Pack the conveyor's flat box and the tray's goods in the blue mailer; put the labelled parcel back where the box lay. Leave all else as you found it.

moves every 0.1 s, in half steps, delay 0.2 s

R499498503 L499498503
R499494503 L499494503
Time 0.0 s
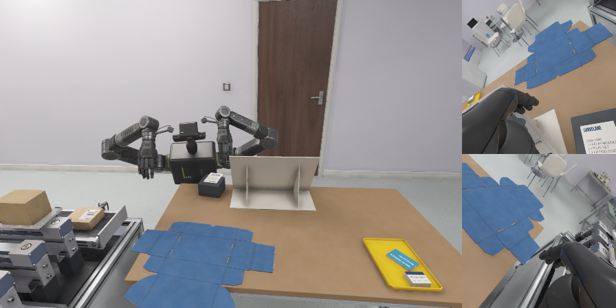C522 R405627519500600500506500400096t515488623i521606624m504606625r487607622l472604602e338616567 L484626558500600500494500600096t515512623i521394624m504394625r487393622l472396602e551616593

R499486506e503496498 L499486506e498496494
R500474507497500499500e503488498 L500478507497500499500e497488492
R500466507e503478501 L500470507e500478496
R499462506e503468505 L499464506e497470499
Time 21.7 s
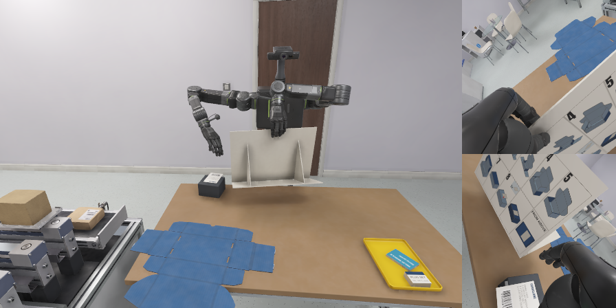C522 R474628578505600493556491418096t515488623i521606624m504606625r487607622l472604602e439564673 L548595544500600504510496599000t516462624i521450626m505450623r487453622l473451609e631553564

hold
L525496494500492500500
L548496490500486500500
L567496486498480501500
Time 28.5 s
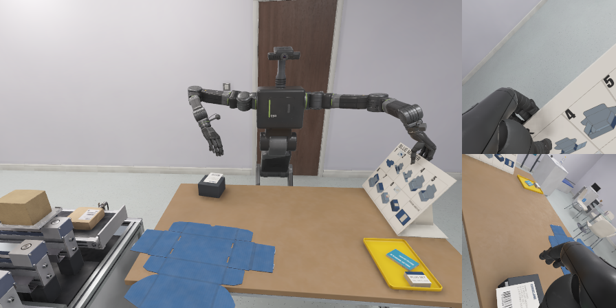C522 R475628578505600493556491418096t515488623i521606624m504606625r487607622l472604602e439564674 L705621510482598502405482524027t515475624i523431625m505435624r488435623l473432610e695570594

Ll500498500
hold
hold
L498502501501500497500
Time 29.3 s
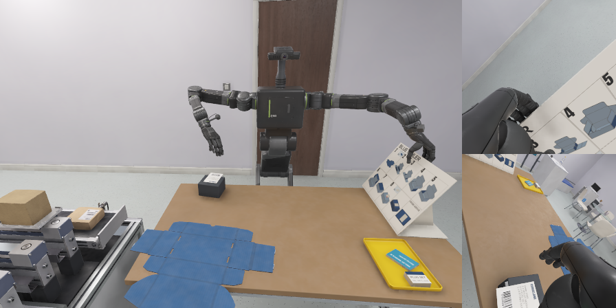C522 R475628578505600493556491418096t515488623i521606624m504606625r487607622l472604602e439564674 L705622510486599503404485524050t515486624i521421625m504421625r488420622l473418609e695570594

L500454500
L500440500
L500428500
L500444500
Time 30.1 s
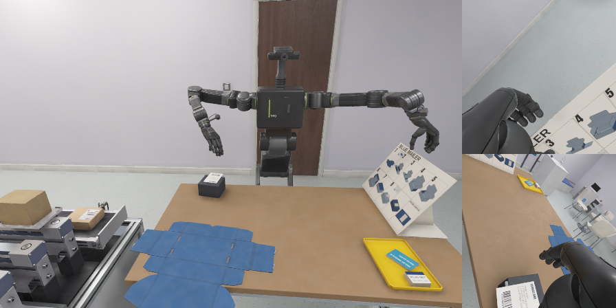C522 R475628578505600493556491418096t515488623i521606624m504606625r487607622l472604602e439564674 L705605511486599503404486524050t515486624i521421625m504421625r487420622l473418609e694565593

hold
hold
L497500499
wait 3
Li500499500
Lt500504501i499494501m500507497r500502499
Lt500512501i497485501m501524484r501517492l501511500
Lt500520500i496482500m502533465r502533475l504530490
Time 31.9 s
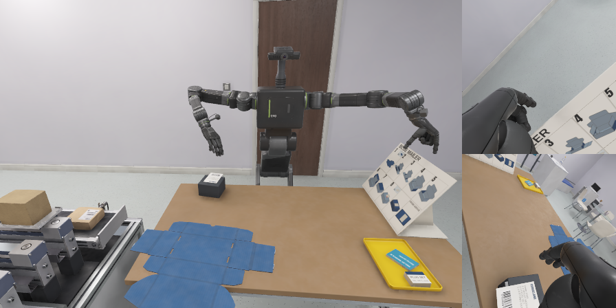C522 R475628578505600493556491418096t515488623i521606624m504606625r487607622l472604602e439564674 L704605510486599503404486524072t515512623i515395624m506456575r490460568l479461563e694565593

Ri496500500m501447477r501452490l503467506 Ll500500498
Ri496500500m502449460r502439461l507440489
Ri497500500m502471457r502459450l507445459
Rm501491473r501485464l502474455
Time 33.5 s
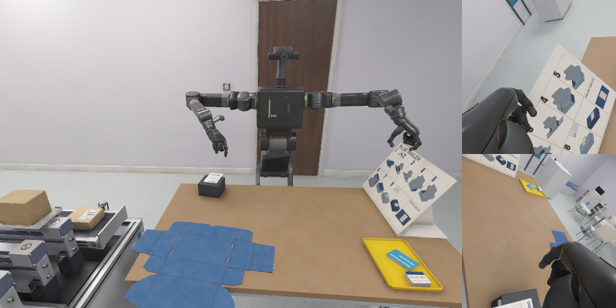C522 R483628569505600493560491420043t516507621i515586622m506544574r490540566l479539560e437572662 L684605515490599503429491570035t516489615i516422610m506456575r490460566l478461560e701567604

R531504463t500501499i500500501 L421502517493560500500t500495500i501506498m500500497r500499498l500499498
R531506463498496501500t500506498i501495498m500500498r500501498l500500498 L421504517493560500500t500498499i500502499m500500499r500499500l500500499
R532506465498496501500t499500500i500500499m500499500r500501500l500500499 L421510517493560500500t501495498i501504499m500501498r500500499l501500499
R531508466500496500500t500506498i501495498m500500499r500500499l500500499 L421522517493560500500t500501499i499497501m500500501r500500501l501500501e502502506
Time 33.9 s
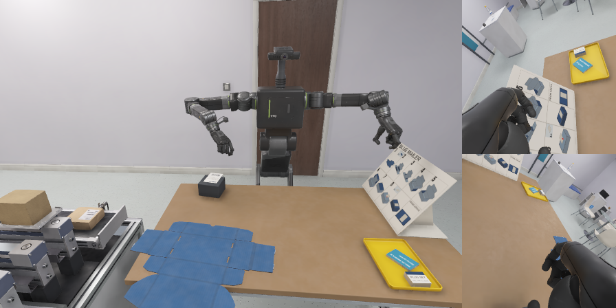C522 R490628561506600494562492422030t516516607i516578609m506544574r490540566l479539560e437579651 L667606519492600502467496594029t515484608i516425608m506456574r490460566l478461559e703568608

R531514466499496498500t500498500i500502501m500500501r500500501l500500501 L421536517493560500500
R529518467500496500500 L423546516494560502500t500502500
R527520468500496500500t500497500 L421562517494560502500i500499500
R527520468498496501500 L421572517493560500500
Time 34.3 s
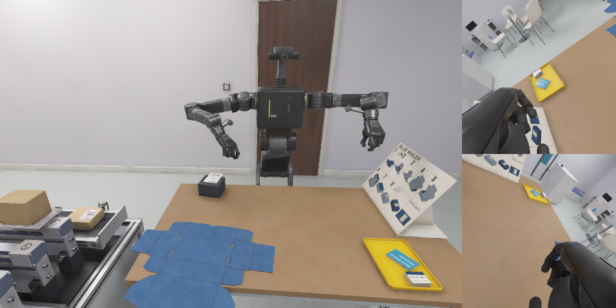C522 R497631552506600494565491425025t516519606i517575608m506544574r490540565l479539559e439587638 L647612523494600499518502598027t516482607i516424608m506456574r490460566l479461559e704570608

R528522470498496501500 L422578519493560500500
R527522471500496500500 L424578518493558500500
R527524471500496500500 L422578519493558500500e476518458
R525522472 L427574516493556500500
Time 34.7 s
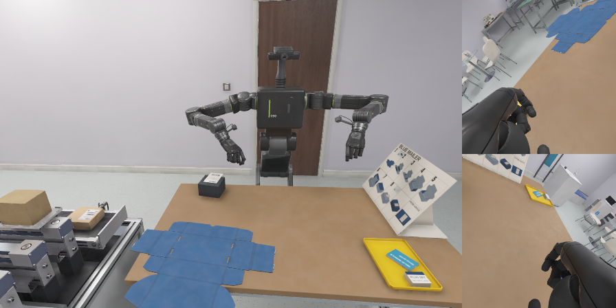C522 R504636545506600494568492427028t516517606i516577608m506544574r490540566l478539560e443592629 L630628527494600497560506580028t516482607i516423608m506456574r490459566l479461560e701575602

R515512483499498498500 L454546510496536500500
R504502495
R500498504498500501500 L500496504
hold
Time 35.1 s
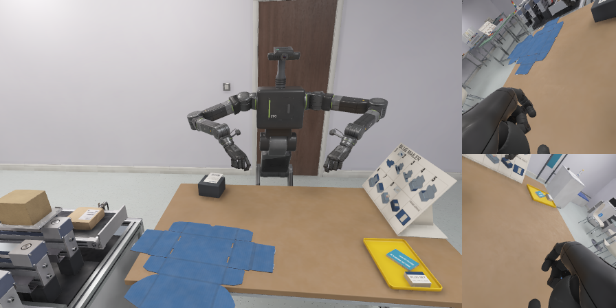C522 R508640540507600494569491428028t516517606i516577608m506544574r490540566l478539560e445595625 L617641529493600496583508556028t516483607i516423608m506456574r490459566l479461560e696578596

L501498502
R500498500
hold
R498498501
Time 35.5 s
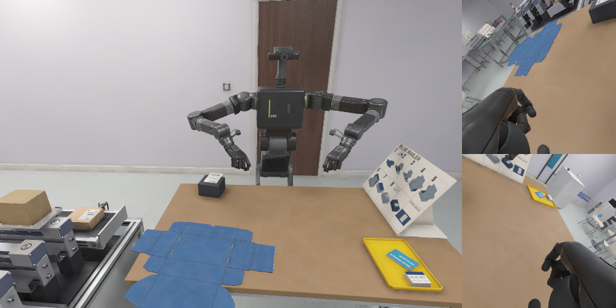C522 R508640541506600494569491428028t516517606i516577608m506544574r490540566l478539560e445595625 L617640529493600496582509556028t516483607i516423608m506456574r490459566l479461560e697578596

hold
hold
hold
Li503505503
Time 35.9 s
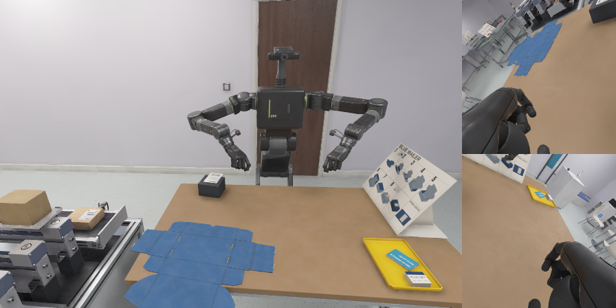C522 R508640540506600494569491428028t516517606i516577608m506544574r490540566l478539560e445595625 L617640529493600496582509556028t516483607i516423608m506456574r490459566l479461560e697578596

hold
Li504509497
Li503510497
Li502509496
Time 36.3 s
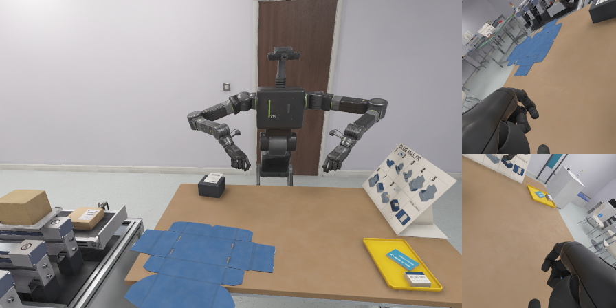C522 R508640540506600494569491428028t516517606i516577608m506544574r490540566l478539560e445595625 L617640529493600496582509556025t516483607i520430609m506456574r490459566l479461560e697578596

Li501509496
Li501509495
Li500508495
Li499507494
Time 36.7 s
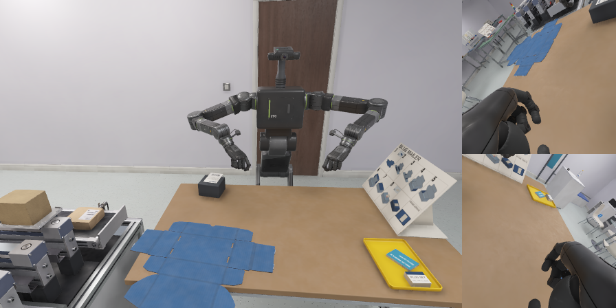C522 R508640540506600494569491428028t516517606i516577608m506544574r490540566l478539560e445595625 L617640529493600496582509556019t516482607i522442603m506456574r490459566l479461560e697578596

Li499507494
Li500507494
Li500506493
Li500506493
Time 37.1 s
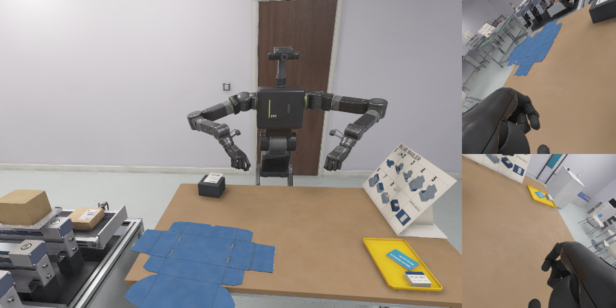C522 R508640540506600494569491428028t516517606i516577608m506544574r490540566l478539560e445595625 L617640529493600496582509556014t516483607i521452596m506456574r490459566l479461560e697578596

Li499505493
Li499504493
L499496503i499504493
Li499503493
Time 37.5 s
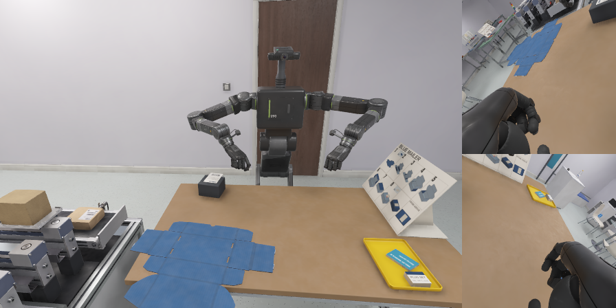C522 R508640540506600494569491428028t516517606i516577608m506544574r490540566l478539560e445595625 L617640529493600496582509556011t516483607i521458587m506456574r490459566l479461560e697578596

Li500503493
L501498502i500503493
Li500502493
Ri503495503 Li500501494
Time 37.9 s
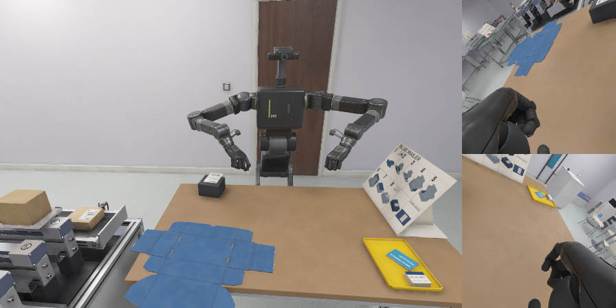C522 R508640540506600494569491428028t516517606i516577608m506544574r490540566l478539560e445595625 L617640529493600496582509556009t516483607i520462578m506456574r490459566l479461560e697578596

Li500500495
Ri504491497 Li500499496
Ri503490496
Ri502491496
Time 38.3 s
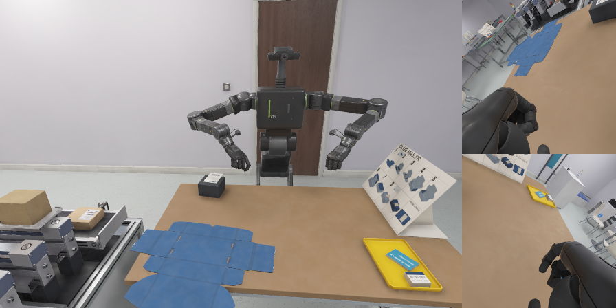C522 R508640540506600494569491428026t516517606i519572611m506544574r490540566l478539560e445595625 L617640529493600496582509556008t516483607i520463570m506456574r490459566l479461560e697578596

Ri501491495
Ri500492495
Ri500492494
Ri500493494
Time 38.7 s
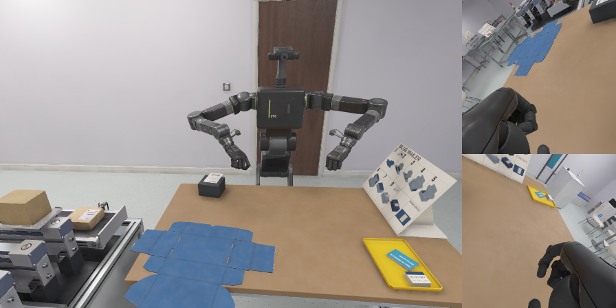C522 R508640540506600494569491428019t516517606i522558603m506544574r490540566l478539560e445595625 L617640529493600496582509556008t516483607i520463568m506456574r490459566l479461560e697578596

Ri499493494
Ri499494494
Ri499494493
Ri500494493
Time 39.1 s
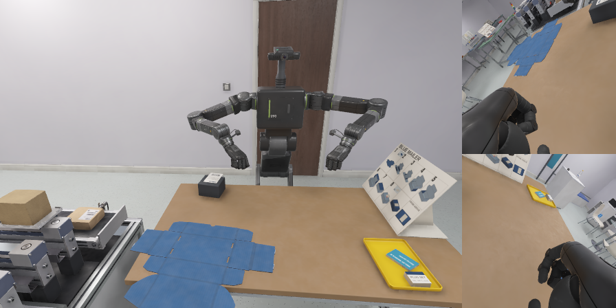C522 R508640540506600494569491428014t516517606i521549595m506544574r490540566l478539560e445595625 L617640529493600496582509556008t516483607i520463568m506456574r490459566l479461560e697578596

Ri499495493
Ri499496493
R499498503i499496493
Ri500497493
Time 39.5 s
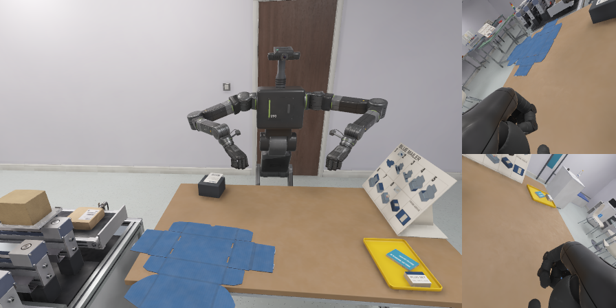C522 R508640540506600494569491428011t516517606i521543587m506544574r490540566l478539560e445595625 L617640529493600496582509556008t516483607i520463568m506456574r490459566l479461560e697578596

Ri500497493
Ri500498493
Ri500498493
Ri500499493
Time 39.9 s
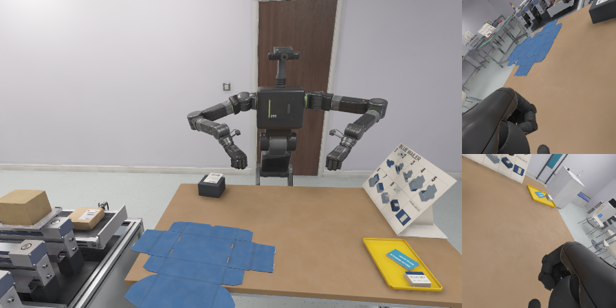C522 R507640541506600494569491428009t516517606i520539577m506544574r490540566l478539560e445595625 L617640529493600496582509556008t516482607i520463568m506456574r490459566l479461560e697578596

Ri500500495 B506499499
B517498497
B528497494
B538496492
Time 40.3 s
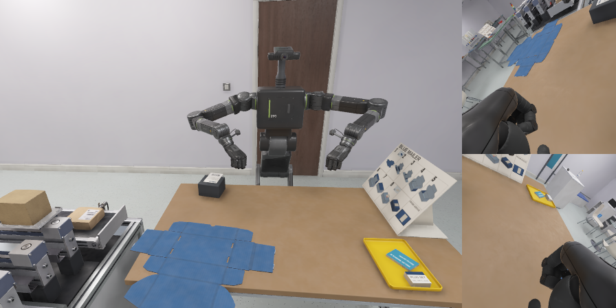C522 R507639539506600493569491428008t516517606i520538569m506544574r490540566l478539560e444595622 L616639527492600495583509556008t516483607i520463568m506456574r490459566l479461560e696578592

B546495490
B552494489
B555493489
B556493489
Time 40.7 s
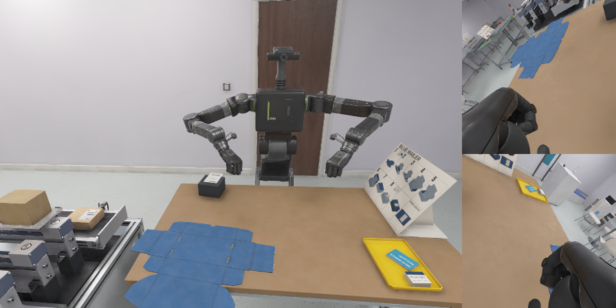C522 R500640523506600494567492426008t516517606i520538569m506544574r490540566l478539560e441595611 L610640509492600496584509554008t516483607i520463568m506456574r490459566l479461560e691578576

B553494489
B549495490
B543495491
B534496493
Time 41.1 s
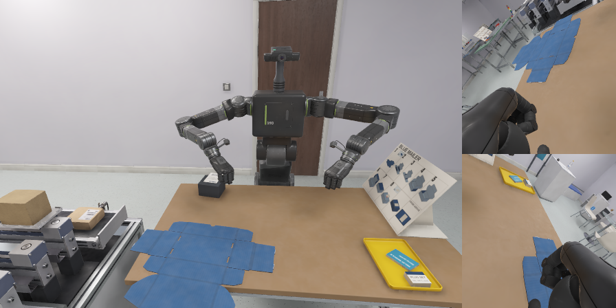C522 R489641500506600494564492424008t516517606i520538569m506544574r490540566l478539560e432595589 L598640481492600496586508551008t516483607i520463568m506456574r490459566l479461560e682578543

B522498495
B511499498
hold
hold
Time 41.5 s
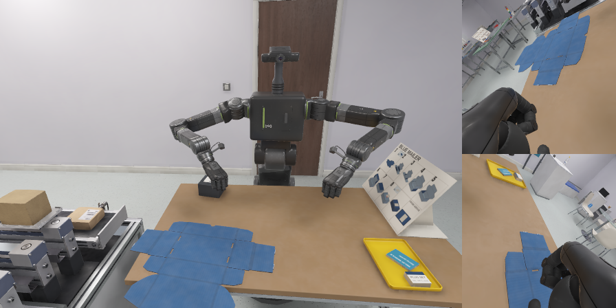C522 R484641491505600494563492423008t516517606i520538569m506544574r490540566l478539560e429595581 L593640470492600497587508549008t516483607i520463568m506456574r490459566l479461560e678578532

R501498502
hold
hold
hold
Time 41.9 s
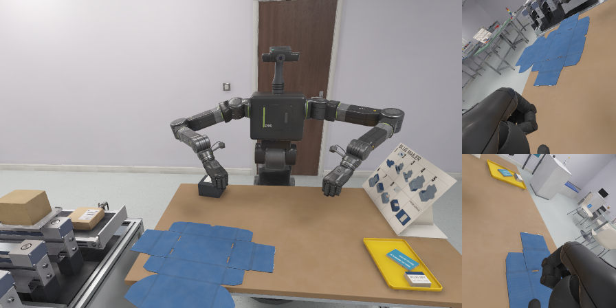C522 R485640492505600493563491423008t516517606i520538569m506544574r490540566l478539560e429595580 L593640472492600496587509549008t516483607i520463568m506456574r490459566l479461560e678578531

hold
hold
R482516495500504500500 L457512499498498501500
R461534484500508500500 L411530495498494501500
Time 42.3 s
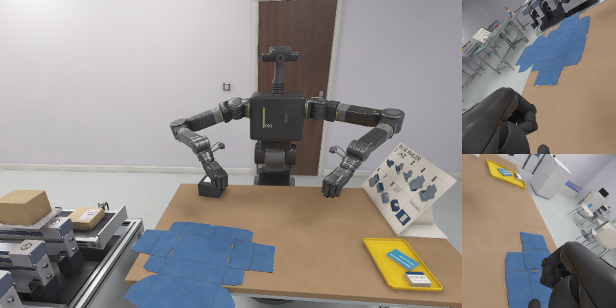C522 R485640491505600493563491423008t516517606i520538569m506544574r490540566l478539560e429595580 L593640471492600496587509549008t516483607i520463568m506456574r490459566l479461560e678578531

R452544481500510500500 L391538493498494501500
R451544479499512498500 L391536493498492501500
R453544482500512500500 L394534494497492502500
R456540483498512501500 L398534496497492502500e419532452
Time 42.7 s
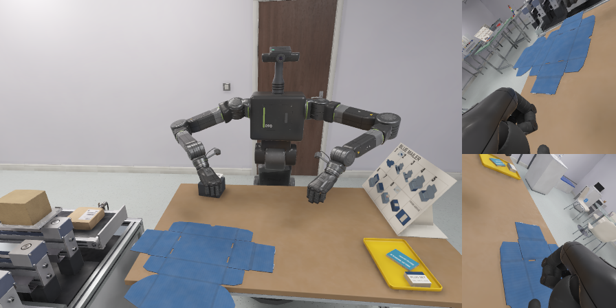C522 R476649487505600493557491419008t516517606i520538569m506544574r490540566l478539560e430597581 L572648469492600495584509553008t516483607i520463568m506456574r490459566l479461560e665583519

R458540482498512501500 L398534496498492504500e417536458
R458540482500512500500 L399534493498494504500e411542464
R456542483500510500500 L397536495497494502500e409546473
R455540481498510501500 L397536495497492502500e403544479
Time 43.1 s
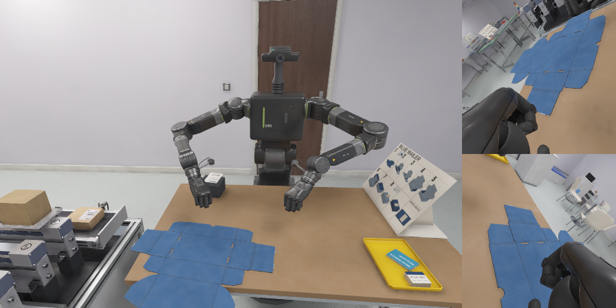C522 R466659483505600493550491414008t516517606i520538569m506544574r490540566l478539560e431601580 L550656468490599494581512557008t516483607i520463568m506456574r490459566l479461560e646591510

R457540480498512501500 L397536495497492502500
R458542482499512503500 L399534493497492502500
R460540483500510500500 L400534495498492504500
R465538487500510500500 L400534495498492504500
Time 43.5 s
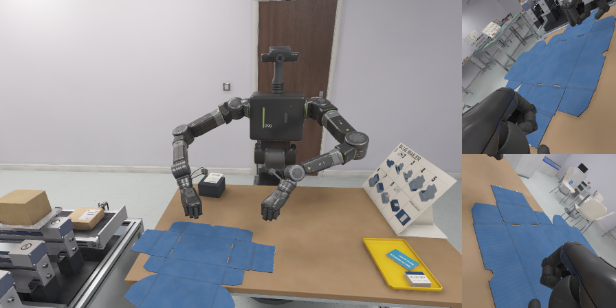C522 R456667479504600492543491410008t516517606i520538569m506544574r490540566l478539560e433603579 L529663466490599492578513561008t516483607i520463568m506456574r490459566l479461560e630597506

R477538491 L400534492497492502500e386526515
R488538496499504503500 L406538494497494502500
R496536498 L431548496498496501500
R501530502 L461554499498496501500
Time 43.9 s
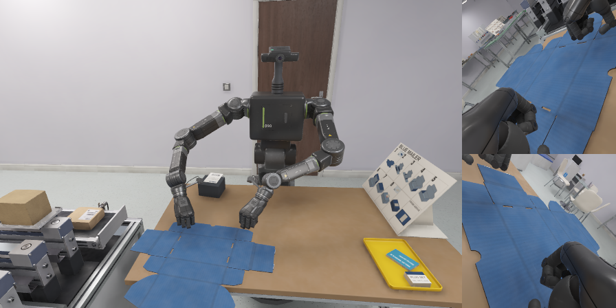C522 R450677476504600492538491408008t516517606i520538569m506544574r490540566l478539560e436608575 L507671464489599490575515565008t516483607i520463568m506456574r490459566l479461560e607605508

R504524502 L486550500
R504518502 L500536500
L502520499
R503518501 L503518498
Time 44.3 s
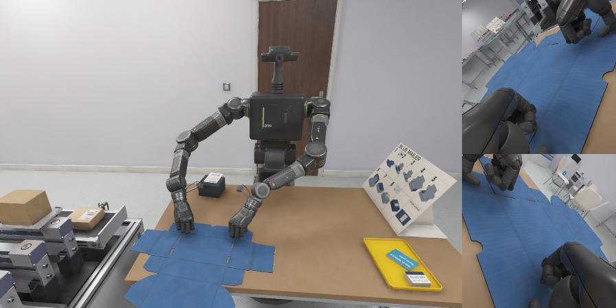C522 R449682476503600492537491408008t516518606i520538569m506544574r490540566l478539560e438611574 L499681464488599489573516566008t516482606i520463568m506456574r490459566l479461560e590611515

hold
hold
R523518509 L520518506
R542518518499498498500 L543518515e557528497
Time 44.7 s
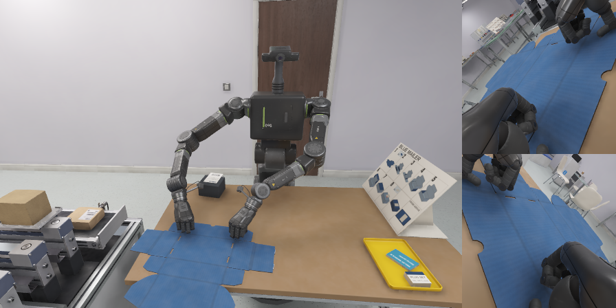C522 R449682476502600492537492408007t516518606i520538569m506544574r490540566l478539560e439611573 L499681465489599489573515566007t515482606i520463568m506456574r490459566l479461560e590611515

R561518525 L561516521500498500500e576532497
R571516530e490498518 L571516526502498499500
R579516535 L579516531
R582516540501498497500 L584516534502498499500
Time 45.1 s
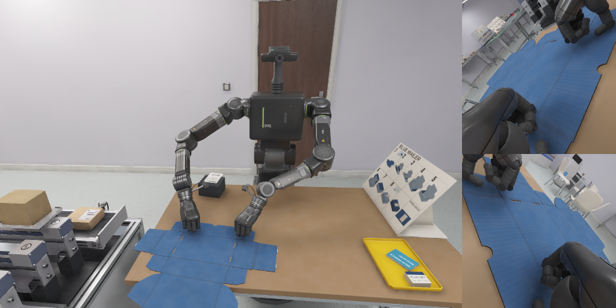C522 R458682479502600492538491408006t511520605i520538569m506544574r490540566l478539560e436610577 L508682469489599490573515567002t516476605i520463568m506456574r490459566l479461560e604615513

R588516541 L587516537
R592516544 L591516539
R595516544501498497500 L595516541503498498500
R596516546 L596516543
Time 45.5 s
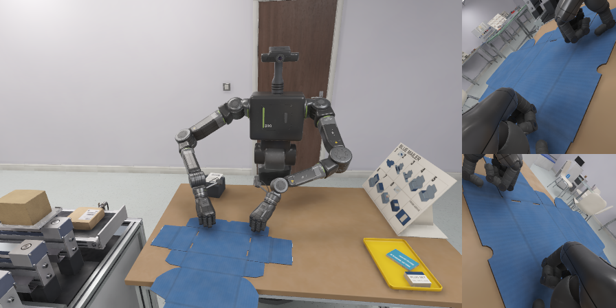C522 R476682486502600492539491408006t511520605i520538569m506544574r490540566l478539560e436611580 L525682476490599490572515567002t516476605i520463568m506456574r490459566l479461560e623618514

R596516546 L596516543502500496500e589498524
R595518544501500497500 L595516541e585494526
R593516542 L595516541503498498500e585494533
R591516542 L592516541e579494538
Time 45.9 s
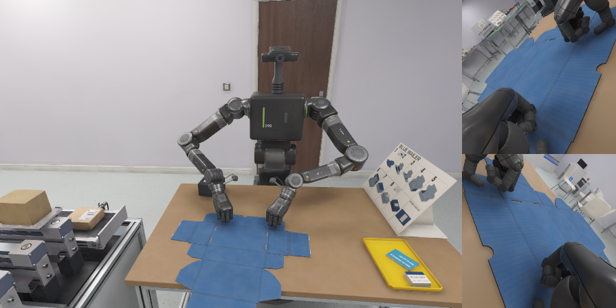C522 R492682494502600492540491409006t511520605i520538569m506544574r490540566l478539560e438616582 L542682484491599491572512568002t516476605i520463568m506456574r490459566l479461560e637617518

R588516541501498497500 L590516540503498498500e576492542
R582516540 L586516538e569488541
R575516535 L579516535e562486538
R568516533 L571516530502498499500
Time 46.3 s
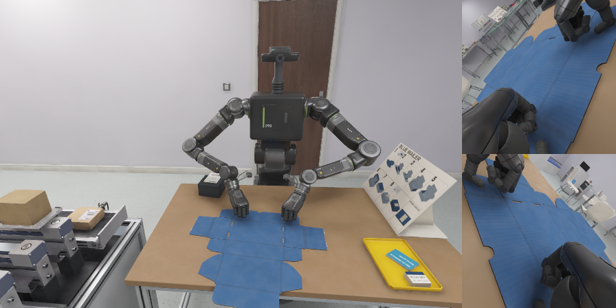C522 R510682501503600492541492409006t511520605i520538569m506544574r490540566l478539560e443624583 L560682492492599492571511569002t516476605i520463568m506456574r490459566l479461560e654615524

R560516528 L563518529503498498500
R551516524499500498500 L556516524
R532516517 L536516515
hold
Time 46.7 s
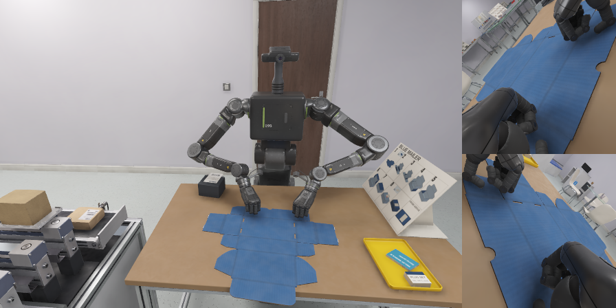C522 R523682507503600492541491409006t511520605i520538569m506544574r490540566l478539560e450631582 L573682498493600493571510570002t516476605i520463568m506456574r490459566l479461560e666611531

hold
hold
R500492504 L508496502
R492470505502498499500 L512478500500502500500
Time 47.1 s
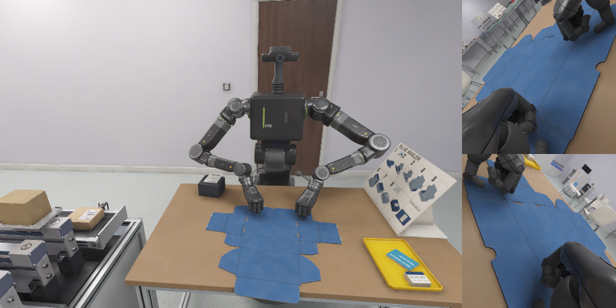C522 R526682508503600492542491410006t511520605i520538569m506544574r490540566l478539560e452633582 L575682499493600494571509570002t516476605i520463568m506456574r490459566l479461560e669609533

R460464500499490498500 L519468488498510501500
R427476501497482499500 L527470483500520500500
R411488502499478498500 L532484480500524500500
R409496503502478499500 L533494477500526500500
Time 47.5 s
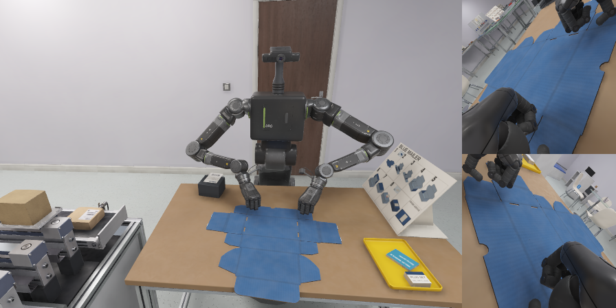C522 R518677509504600492548491413008t516517606i520538569m506544574r490540566l478539560e444625584 L580677497493600494576509564008t516482607i520463568m506456574r490459566l479461560e673603533

R416502502500480500500 L533506477500524500500
R432512501500482500500 L526516481500520500500
R457526499500488500500 L516526488
R487534499 L502528496500504500500
